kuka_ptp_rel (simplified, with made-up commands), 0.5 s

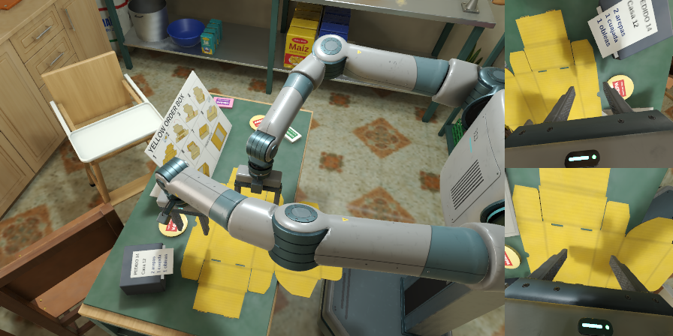R joints 92 10 -110 84 99 -60 -23, 628 62 70, -1 20 -98, -100 -5 0, 105. L joints 94 13 -118 45 114 -77 -60, 789 184 102, -6 -1 -100, 100 5 -6, 69. Torso joints 737. Base. Camera 524 606 1004, 13 -60 -79, -97 -24 2

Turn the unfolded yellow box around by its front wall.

R: PTP_REL {A1 0.08, A2 -0.01, A3 0.05, A4 0.01, A5 0.06, A6 -0.07, A7 0.01}
L: PTP_REL {A1 -0.88, A2 -0.36, A3 -0.63, A4 -0.67, A5 0.30, A6 0.93, A7 -0.36}
SET_torso({t1 -1.0})
